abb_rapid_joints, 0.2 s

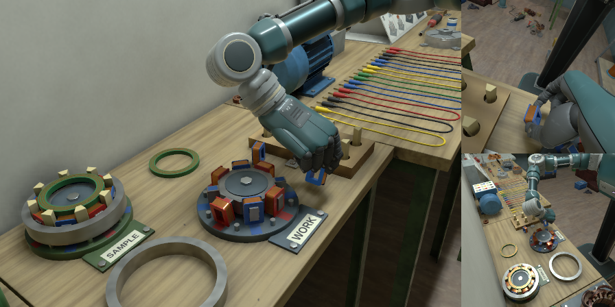R joints 89 26 -104 89 117 -106 -107, 425 -103 50, -2 -32 -95, -100 5 1, 13, tips 15 27 124, 16 65 125, 6 45 63, -10 42 56, -22 41 51. Torso joints 604. Base. Camera 180 420 418, 54 -66 -51, -79 -60 -6
MoveAbsJ [88.7,26.1,-104.1,88.9,116.9,-105.7,-107.3], vmax, fine, tool0;
g_MoveTo 13.2;
Set_thumb [15.3,26.7,124.0];
Set_index [15.8,65.0,125.0];
Set_middle [6.3,44.8,62.6];
Set_ring [-10.4,41.9,56.1];
Set_little [-21.7,41.2,51.1];
Set_torso [604.3];
Set_base [0.0,0.0,0.0];

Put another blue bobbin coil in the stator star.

MoveAbsJ [91.6,19.6,-110.5,86.9,116.1,-108.7,-107.2], vmax, fine, tool0;
g_MoveTo 0.0;
Set_thumb [17.0,45.5,118.5];
Set_index [18.3,47.3,118.9];
Set_middle [6.3,44.3,62.8];
Set_ring [-10.1,41.8,56.2];
Set_little [-21.1,40.9,51.8];
Set_torso [603.0];
